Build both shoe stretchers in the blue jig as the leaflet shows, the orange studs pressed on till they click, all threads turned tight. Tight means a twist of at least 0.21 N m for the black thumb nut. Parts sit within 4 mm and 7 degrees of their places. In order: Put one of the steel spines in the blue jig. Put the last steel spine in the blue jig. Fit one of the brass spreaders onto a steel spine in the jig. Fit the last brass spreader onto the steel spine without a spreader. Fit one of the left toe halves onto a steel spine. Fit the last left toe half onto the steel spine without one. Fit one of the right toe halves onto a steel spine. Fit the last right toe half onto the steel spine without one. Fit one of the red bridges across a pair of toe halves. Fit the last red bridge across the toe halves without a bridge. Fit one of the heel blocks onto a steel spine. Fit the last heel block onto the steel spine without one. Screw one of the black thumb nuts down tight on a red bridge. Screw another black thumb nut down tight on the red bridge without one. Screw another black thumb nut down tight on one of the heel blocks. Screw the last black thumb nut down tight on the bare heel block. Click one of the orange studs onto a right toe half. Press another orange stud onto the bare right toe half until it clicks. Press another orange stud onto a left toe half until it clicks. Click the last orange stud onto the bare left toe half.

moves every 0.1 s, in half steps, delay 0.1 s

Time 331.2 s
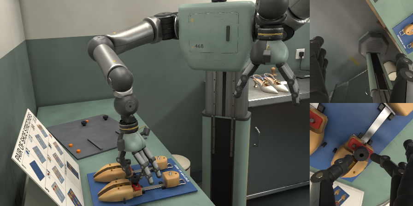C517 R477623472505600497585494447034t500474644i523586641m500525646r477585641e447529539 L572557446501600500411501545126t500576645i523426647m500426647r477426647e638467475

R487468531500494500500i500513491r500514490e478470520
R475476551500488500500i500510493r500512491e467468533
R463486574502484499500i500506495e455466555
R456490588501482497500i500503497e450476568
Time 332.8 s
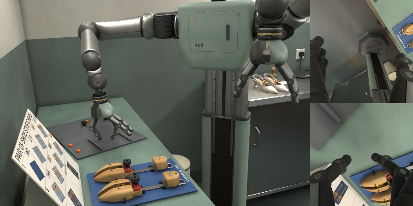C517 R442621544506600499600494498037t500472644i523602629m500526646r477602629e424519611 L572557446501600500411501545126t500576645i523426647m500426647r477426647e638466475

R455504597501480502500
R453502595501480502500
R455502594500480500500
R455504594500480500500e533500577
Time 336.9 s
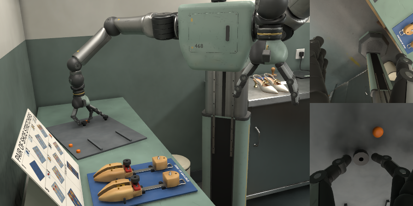C517 R398637634505600504579493560036t500472644i523602629m500526646r477602629e445515655 L572557446501600500411501545126t500576645i523426647m500426647r477426647e638467475

hold
Rt500504500m500495500
Rt500504500m500495500
hold
Rt500501500m500497499r500500501
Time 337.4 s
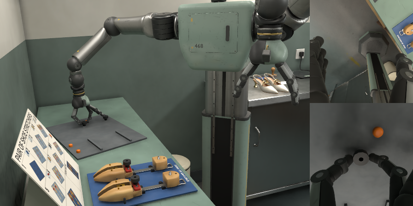C517 R398636634505600504579493560026t500477645i523602629m500520647r477602629e445515655 L572557446501600500411501545126t500576645i523426647m500426647r477426647e638467475

Rt500505498i500496503m500491496r500498502
Rt500509497i500494505m500485494r500494505
Rt500510497i500494505m500485494r500494505
Rt500510497i500494505m500485495r500494505
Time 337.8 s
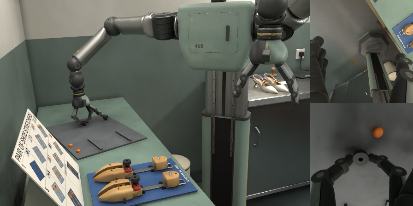C517 R398637634505600504579493560024t500477644i523598633m500519646r477598632e445515655 L572557446501600500411501545126t500576645i523426647m500426647r477426647e638467475

Ri500494505r500494505
Rt500510497i500493505r500493505
Ri500493504r500493505
R503496501i500493504r500493504
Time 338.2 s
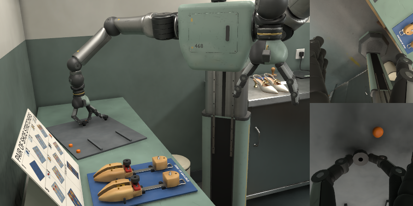C517 R398637634505600504579493560024t500477644i523590639m500519646r477591638e445515655 L572557446501600500411501545126t500576645i523426647m500426647r477426647e638467475

R503484501i500493504r500493504e506504508
R504468499500498500500i500493504r500493504
R510460490500492500500i500493504r500493504
R520460476500484500500i500494503r500493503
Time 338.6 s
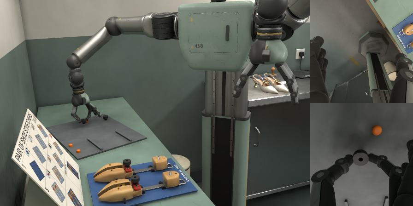C517 R399631633505600505578493563024t500477644i523583643m500519646r477584643e447514658 L572557446501600500411501545126t500576645i523426647m500426647r477426647e638467475

R533462453500470500500
R547466434500456500500
R557476420500446500500e498498497
R562484414500442500500
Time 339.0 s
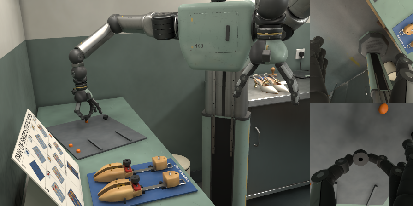C517 R407625619503600506555493583024t500477644i523579645m500519646r477578644e448512659 L572557446501600500411501545126t500576645i523426647m500426647r477426647e638467475

R562486414499440498500
R562488414499440498500
R563490415500442500500
R567490413500442500500
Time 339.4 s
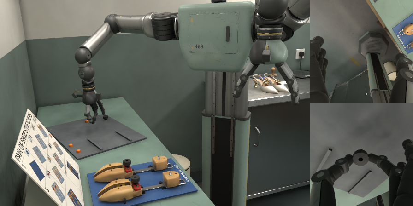C517 R421622600501600507513493599024t500477644i523579645m500519646r477578644e444512653 L572557446501600500411501545126t500576645i523426647m500426647r477426647e638467475

R567490413499440498500
R567490413499440498500
R566490416500440500500
R567490418500442500500
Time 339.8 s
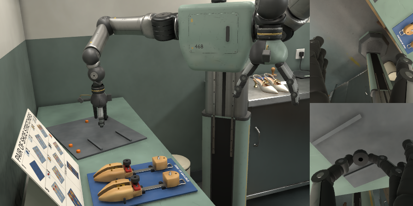C517 R434620581498600507468493595024t500477644i523579645m500519646r477578644e435515642 L572557446501600500411501545126t500576645i523426647m500426647r477426647e638467475

R569490417499440498500
R568488419499442498500
R571488420500440500500e463520392
R571490420500440500500e469516383
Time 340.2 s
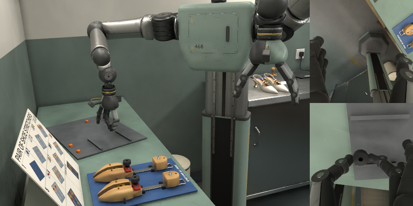C517 R449619563496600505430494571024t500477644i523579645m500519646r477578644e427520622 L572557446501600500411501545126t500576645i523426647m500426647r477426647e638467475

R572488417498440501500e476512376
R575490422500442500500e484504370
R575490422499440498500e496484362
R573490423499442498500e508466359
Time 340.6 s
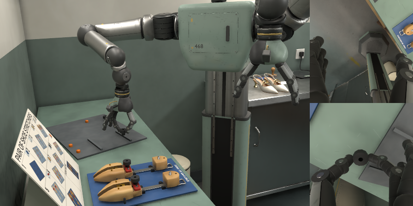C517 R464617545494600503406494533024t500477644i523579645m500519646r477578644e423520594 L572557446501600500411501545126t500576645i523426647m500426647r477426647e638467475

R573488423500442500500e519458354
R575488425500440500500e534454358
R575490425499440498500e544460373
R575492425499440498500e552474385
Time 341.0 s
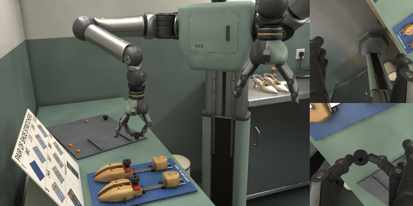C517 R480615528494600500401494489024t500477644i523579645m500519646r477578644e429511564 L572557446501600500411501545126t500576645i523426647m500426647r477426647e638466475

R574496428497442499500e555490397
R570504433497446499500e555502411
R556516444500454500500e546516432
R541526460500466500500e538520450
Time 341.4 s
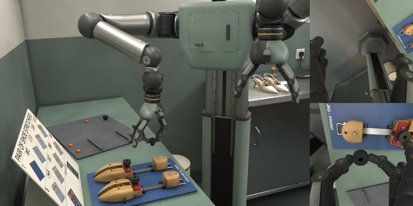C517 R494616513494600498414494450024t500477644i523579645m500519646r477578644e441511544 L572557446501600500411501545126t500576645i523426647m500426647r477426647e638467475

R525530476499480498500e525524469
R510528490499490498500
R503518501
hold
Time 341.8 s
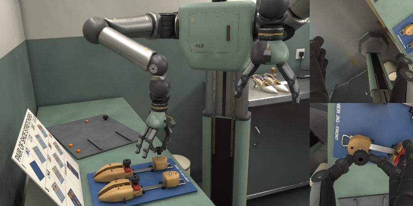C517 R498622509495600497419494441024t500477644i523579645m500519646r477578644e444514540 L572557446501600500411501545126t500576645i523426647m500426647r477426647e638466475

hold
Rt500511497i500499500m500486496r500499501
hold
hold
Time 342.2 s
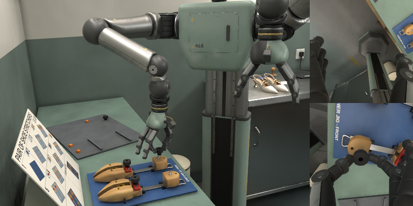C517 R498622510495600497419494442024t500478644i523578645m500519647r477578645e444515540 L572557446501600500411501545126t500576645i523426647m500426647r477426647e638466475

R498498504
hold
R498500504
hold
